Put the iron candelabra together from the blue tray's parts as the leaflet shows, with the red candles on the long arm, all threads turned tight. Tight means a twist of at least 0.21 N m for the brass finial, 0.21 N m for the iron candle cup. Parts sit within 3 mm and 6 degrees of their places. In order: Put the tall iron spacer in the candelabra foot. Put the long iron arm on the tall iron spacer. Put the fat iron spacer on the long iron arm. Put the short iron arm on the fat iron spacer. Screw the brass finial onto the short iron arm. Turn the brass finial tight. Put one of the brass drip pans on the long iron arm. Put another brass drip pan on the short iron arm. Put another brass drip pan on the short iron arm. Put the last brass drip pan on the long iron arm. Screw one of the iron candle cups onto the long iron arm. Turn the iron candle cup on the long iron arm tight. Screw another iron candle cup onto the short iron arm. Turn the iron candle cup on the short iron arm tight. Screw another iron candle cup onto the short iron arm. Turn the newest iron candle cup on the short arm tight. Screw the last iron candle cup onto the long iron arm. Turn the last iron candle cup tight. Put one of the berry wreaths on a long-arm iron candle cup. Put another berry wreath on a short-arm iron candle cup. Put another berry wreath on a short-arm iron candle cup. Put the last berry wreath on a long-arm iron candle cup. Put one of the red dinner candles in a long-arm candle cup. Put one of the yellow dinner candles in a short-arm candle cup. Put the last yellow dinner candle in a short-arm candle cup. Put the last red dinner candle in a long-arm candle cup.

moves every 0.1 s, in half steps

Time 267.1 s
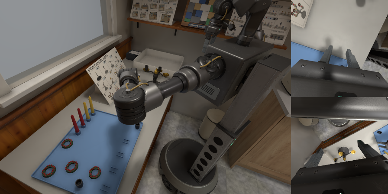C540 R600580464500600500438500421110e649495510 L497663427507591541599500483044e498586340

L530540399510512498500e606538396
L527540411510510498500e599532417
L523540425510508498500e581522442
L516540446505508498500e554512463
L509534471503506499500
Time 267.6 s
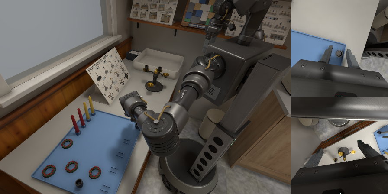C540 R600580464500600500438500421110e649495510 L503674405512587548597500474044e521593320

L503524488503502499500
L502514496
L500508500500500500500
hold
hold
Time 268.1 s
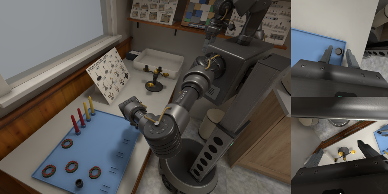C540 R600580464500600500438500421110e649495510 L504678404513587548596500473044e522594320

hold
hold
L502500501
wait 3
L500508500
L503516499
L503526499
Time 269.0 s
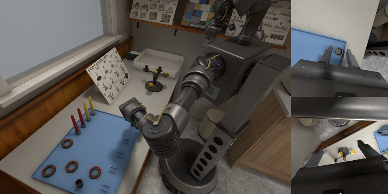C540 R600580464500600500438500421110e649495509 L504680404513587548596500473044e521594320

L502532501
L500532500
L501526498e495512506
L501516498e498510504
L500510500e499506502
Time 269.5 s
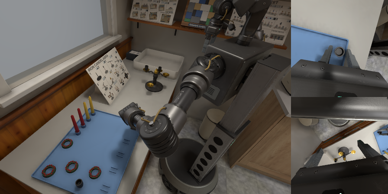C540 R600580464500600500438500421110e649495509 L504687404513587548596500473044e519596322

L500506500e499504502
hold
hold
L502500501
L502500501500500500475
hold
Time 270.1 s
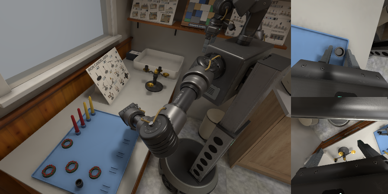C540 R600580464500600500438500421110e649495509 L504688404513587548596500473040e519597322

hold
hold
hold
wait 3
L500486500
L500468500
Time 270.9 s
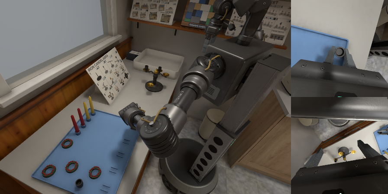C540 R600580464500600500438500421110e649495509 L504686404513587548596500473028e520597322

L500448504500504500500
L503434512500508500500e498484499
L503426532500512500500e480482511
L504426554500514500500e456484529
L505436577498516499500
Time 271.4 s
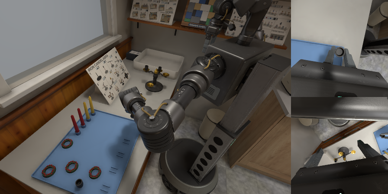C540 R600580464500600500438500421110e649495509 L505668412517587547594500465028e516592323

L506444595500518500500
L507456602501518498500
L508464604501518498500
L508470604500518500500
L509474607502518501500
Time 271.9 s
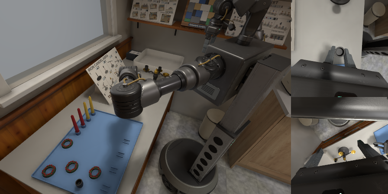C540 R600580464500600500438500421110e649495509 L507658439525587542586499450028e493583347

L514478605502516501500
L522480607500518500500e442456623
L531480602500518500500
L541478600502518501500
L552480594502518501500
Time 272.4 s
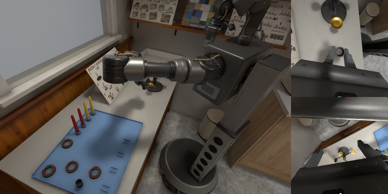C540 R600580464500600500438500421110e649495509 L515653466532587538577500436028e479573379

L558480590500518500500
L562480585500516500500e495474618
L568480583500516500500e501474615
L570480582502518501500e509478612
L574480579501518498500e518480611
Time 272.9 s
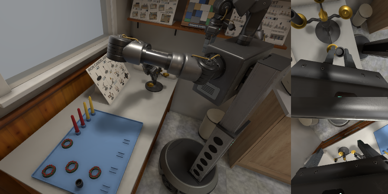C540 R600580464500600500438500421110e649495509 L532648488537587532566500425028e479567411

L578480575501518498500
L577480572500518500500
L578484570502518501500
L573488566502516501500
L563496555500512500500
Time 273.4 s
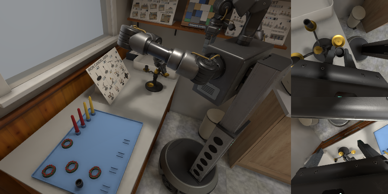C540 R600580464500600500438500421110e649496509 L552644507542587526553500415028e487563439

L549504542500510500500e530496560
L529514524501506498500
L513520510503504499500
L504518502
L500510500
